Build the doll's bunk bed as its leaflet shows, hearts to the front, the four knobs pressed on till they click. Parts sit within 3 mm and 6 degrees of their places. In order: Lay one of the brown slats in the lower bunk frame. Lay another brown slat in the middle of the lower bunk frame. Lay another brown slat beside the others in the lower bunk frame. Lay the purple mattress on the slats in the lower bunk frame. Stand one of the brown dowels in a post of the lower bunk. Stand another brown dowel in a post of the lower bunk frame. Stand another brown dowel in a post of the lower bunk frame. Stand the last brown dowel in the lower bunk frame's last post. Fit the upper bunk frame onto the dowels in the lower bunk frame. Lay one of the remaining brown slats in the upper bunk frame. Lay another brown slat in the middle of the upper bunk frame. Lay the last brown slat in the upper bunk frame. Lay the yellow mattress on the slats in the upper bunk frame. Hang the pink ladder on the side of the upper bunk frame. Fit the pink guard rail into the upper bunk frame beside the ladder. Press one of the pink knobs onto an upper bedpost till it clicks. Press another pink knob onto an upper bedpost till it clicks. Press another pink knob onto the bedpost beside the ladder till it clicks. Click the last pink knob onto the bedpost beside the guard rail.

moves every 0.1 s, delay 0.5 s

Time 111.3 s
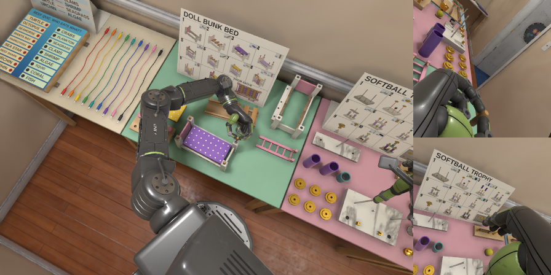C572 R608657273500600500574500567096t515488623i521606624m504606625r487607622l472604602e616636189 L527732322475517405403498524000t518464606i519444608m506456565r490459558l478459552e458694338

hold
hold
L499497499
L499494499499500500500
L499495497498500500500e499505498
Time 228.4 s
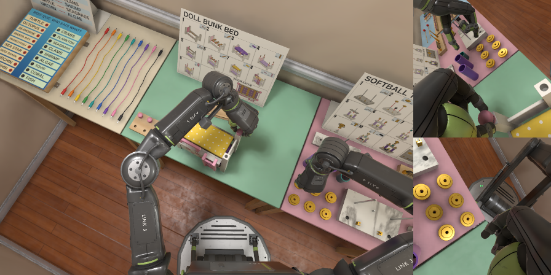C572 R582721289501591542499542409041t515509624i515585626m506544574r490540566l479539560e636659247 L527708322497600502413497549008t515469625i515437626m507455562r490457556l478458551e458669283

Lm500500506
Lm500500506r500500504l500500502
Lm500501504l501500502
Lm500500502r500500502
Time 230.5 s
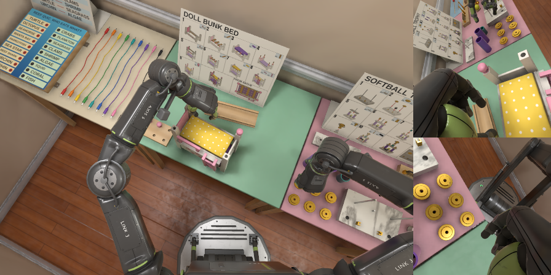C572 R582721289501591542499542409041t515509624i515585626m506544574r490540566l479539560e636659247 L492699334498600501401498515020t515478624i515428625m507457574r490460566l479461559e436667277

L458528513500483499500
L463535511500483499500e483514492
L469540510500484500500
L476544507501485500500
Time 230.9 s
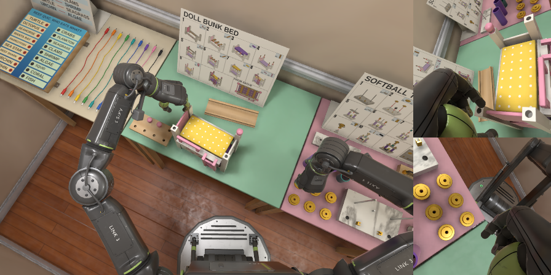C572 R582721289501591542499542409041t515509624i515585626m506544574r490540566l479539560e636659247 L470705342499600501401499488020t515478624i515428625m507457574r490460566l479461559e426671272

L481548505501486500500
L487548503500487500500
L493544502500489500500
L497534500501492500500
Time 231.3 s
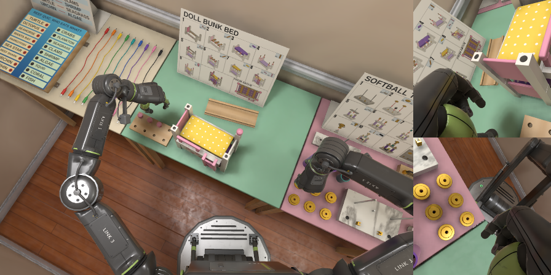C572 R582721289501591542499542409041t515509624i515585626m506544574r490540566l479539560e636659247 L453721348500600500407500463020t515478624i515428625m507457574r490460566l479461559e418677269

L499522499501495500500
L500510499
hold
hold
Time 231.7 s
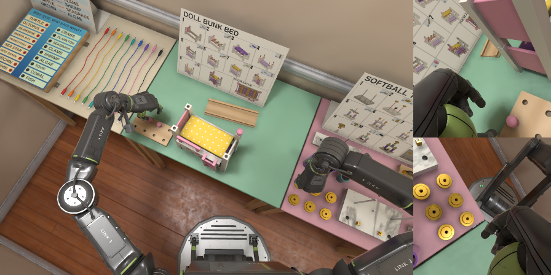C572 R582721289501591542499542409041t515509624i515585626m506544574r490540566l479539560e636659247 L447742350500600500416500446020t515478624i515428625m507457574r490460566l479461559e413686267

hold
hold
hold
L502498499
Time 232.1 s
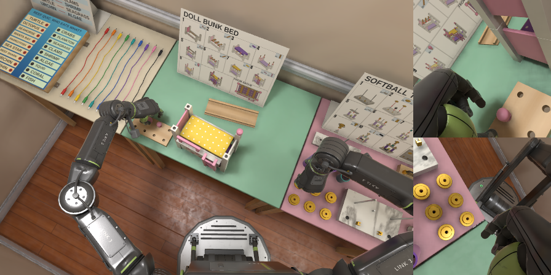C572 R582721289501591542499542409041t515509624i515585626m506544574r490540566l479539560e636659247 L447748350500600500418500442020t515478624i515428625m507457574r490460566l479461559e412688266

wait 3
L503504498
L505510497
L506516496
L507519495
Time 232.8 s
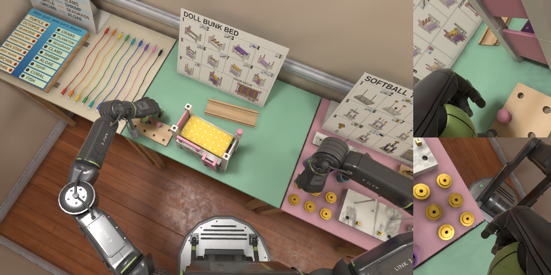C572 R582721289501591542499542409041t515509624i515585626m506544574r490540566l479539560e636659247 L447748350500600500418500442020t515478624i515428625m507457574r490460566l479461559e412688266

L505517496
L502512498500500500500
L501506499
L500501499
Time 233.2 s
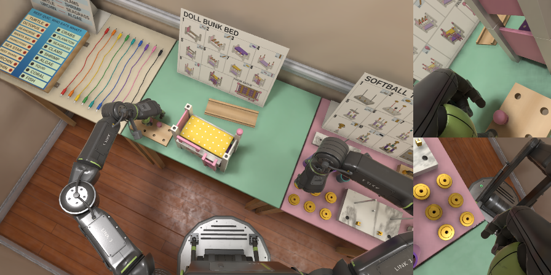C572 R582721289501591542499542409041t515509624i515585626m506544574r490540566l479539560e636659247 L449752349500600500418500442020t515478624i515428625m507457574r490460566l479461559e412690266

hold
Lt500496500i500505500
hold
Li500505500
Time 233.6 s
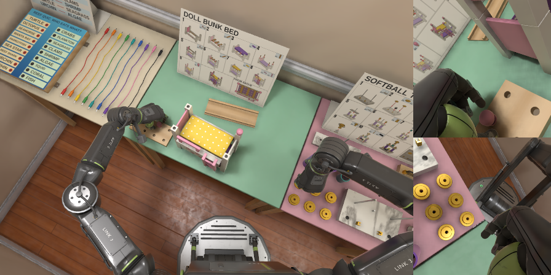C572 R582721289501591542499542409041t515509624i515585626m506544574r490540566l479539560e636659247 L450758349500600500418500442020t515478624i515428625m507457574r490460566l479461559e412692266

Lt500497501i500505500
Li500505500
Lt500497500i501505500
Lt500495500i501505500
Lt500495500i500501500
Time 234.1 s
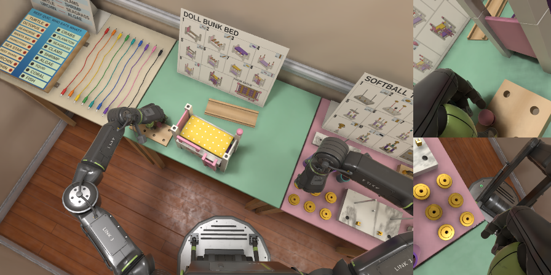C572 R582721289501591542499542409041t515509624i515585626m506544574r490540566l479539560e636659247 L450759349500600500418500442015t515474624i515432625m507457574r490460566l479461559e412693266

Lt499500500i500502500
Lt500495498i501508497r500500499l500500499
Lt501488496i502515495m500500497r500500497l501500498
Lt502483494i503518493l501500497
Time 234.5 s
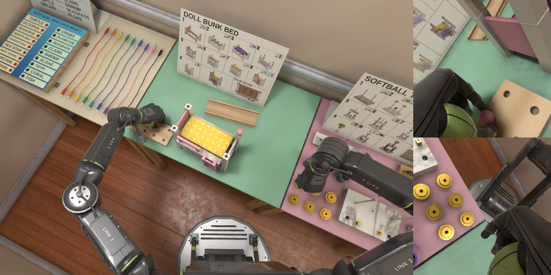C572 R582721289501591542499542409041t515509624i515585626m506544574r490540566l479539560e636659247 L450758349500600500418500442010t515472624i515437626m507457574r490460566l479461559e412693266

Li503516495m500500497r500500497
Lm500500497r500500497l501499497
Lt502484495m500500497r500500497
Li502517494m500500497r500500497l500500498
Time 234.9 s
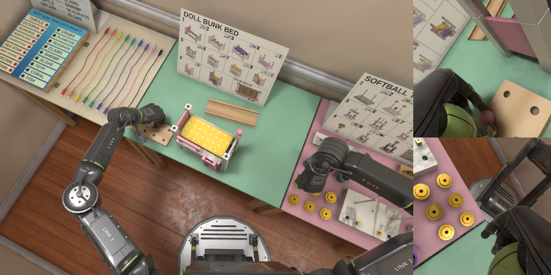C572 R582721289501591542499542409041t515509624i515585626m506544574r490540566l479539560e636659247 L450758349500600500418500442008t515471624i516438625m507456574r490460566l478461559e412693266

Lm500500497r500500497l500500498
L500497499
L500491499m500500497r500499497l500499498
L501482499
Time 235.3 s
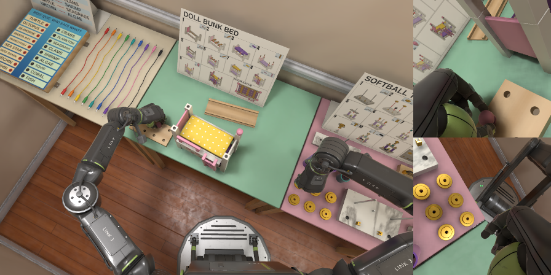C572 R582721289501591542499542409041t515509624i515585626m506544574r490540566l479539560e636659247 L450759349500600500418500442007t515469624i516438626m507456569r490460562l479461555e412693266

L501470499
L502460499500501501500m500499498r500499499l500499499
L504454500
L508451500500502500500
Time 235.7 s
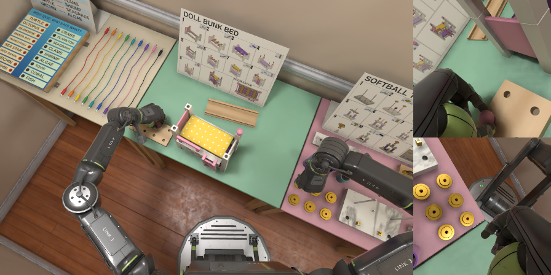C572 R582721289501591542499542409041t515509624i515585626m506544574r490540566l479539560e636659247 L450758349500600500418500442007t515469624i516439626m507456566r490460559l479460553e412692266

L512450499r499499499e507475502
L515452499499502500500
L520453498499502500500
L524456498500502500500
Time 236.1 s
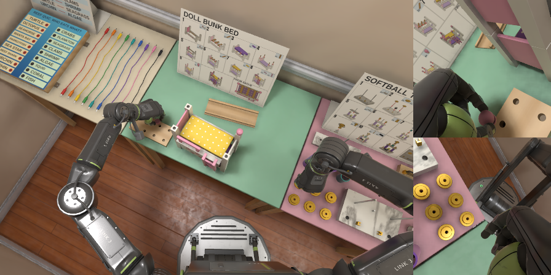C572 R582721289501591542499542409041t515509624i515585626m506544574r490540566l479539560e636659247 L450744349499600500418500443007t515469624i516439626m507456563r490459557l478459551e412685265

L530460498500502500500
L534464498500502500500
L536468498500502500500
L534474498
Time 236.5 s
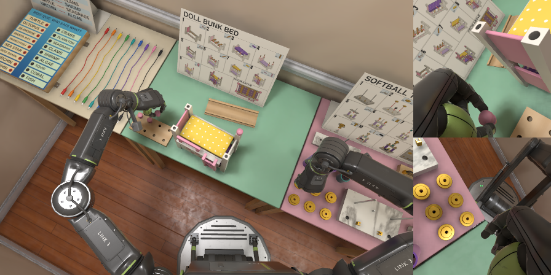C572 R582721289501591542499542409041t515509624i515585626m506544574r490540566l479539560e636659247 L456723349500600500416500445007t515469624i516439626m507455563r490458556l478459551e415675266

L529483498500501500500
L523491498
L515500499
L509505499
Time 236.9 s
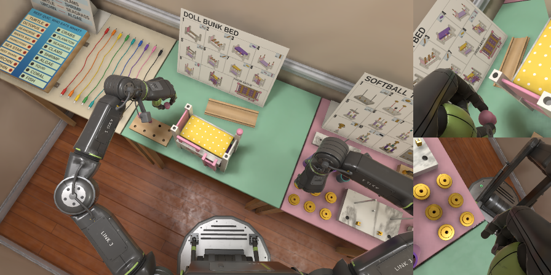C572 R582721289501591542499542409041t515509624i515585626m506544574r490540566l479539560e636659247 L469706348500600500415500448007t515469624i516439626m507455563r490458556l478459551e423667269

L504505498
hold
hold
hold
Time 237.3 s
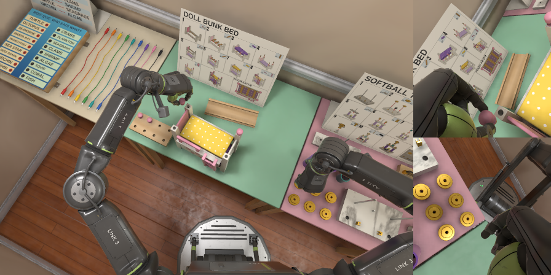C572 R582721289501591542499542409041t515509624i515585626m506544574r490540566l479539560e636659247 L481700347499600500414499449007t515469624i516439626m507455563r490458556l478459551e428664271

hold
hold
L499500499
hold
